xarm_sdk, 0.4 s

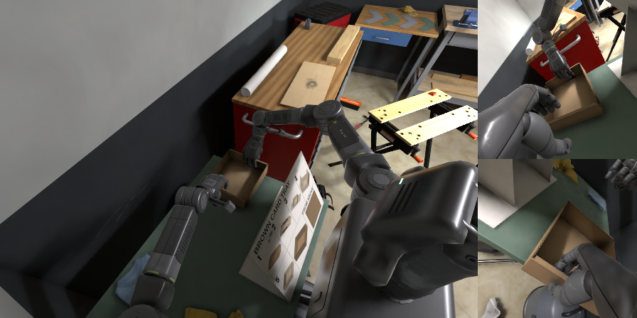R 430 -462 836, -3 -5 -100, 4 100 -5, 6, tips 16 37 123, 21 57 125, 5 59 124, -13 58 122, -27 58 109. L 441 -169 972, 2 -16 -99, -15 98 -16, 56, tips 15 -11 124, 21 -82 125, 4 -83 125, -12 -83 122, -27 -85 109. Base. Camera 167 184 1689, 31 -57 -76, -89 -46 -2
right.set_servo_cartesian([430.4, -461.5, 835.9, -177.2, -1.4, 177.7])
right.set_gripper_position(52)
right.move_thumb(15.7, 37.3, 122.8)
right.move_index(21.1, 57.4, 124.7)
right.move_middle(4.5, 59.0, 123.6)
right.move_ring(-12.7, 57.8, 121.9)
right.move_little(-27.0, 57.7, 109.1)
left.set_servo_cartesian([441.2, -168.7, 971.9, -171.0, -0.5, -171.2])
left.set_gripper_position(500)
left.move_thumb(14.7, -11.1, 124.2)
left.move_index(21.3, -82.5, 125.3)
left.move_middle(3.6, -82.5, 125.2)
left.move_ring(-12.2, -83.1, 121.5)
left.move_little(-27.2, -85.1, 109.1)
base.move(0.0, 0.0, 0.0)

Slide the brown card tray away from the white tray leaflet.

right.set_servo_cartesian([449.0, -475.6, 835.4, -177.1, -1.3, 179.6])
right.set_gripper_position(0)
right.move_thumb(16.6, 45.3, 120.6)
right.move_index(20.8, 51.1, 122.4)
right.move_middle(4.5, 58.8, 123.4)
right.move_ring(-12.5, 56.3, 121.5)
right.move_little(-27.1, 57.6, 109.1)
left.set_servo_cartesian([441.4, -168.7, 971.7, -171.0, -0.5, -171.2])
left.set_gripper_position(503)
left.move_thumb(14.8, -10.8, 124.2)
left.move_index(21.2, -82.0, 125.3)
left.move_middle(3.7, -82.7, 125.2)
left.move_ring(-12.1, -82.4, 121.6)
left.move_little(-27.2, -84.4, 109.1)
base.move(0.1, -0.1, 0.0)
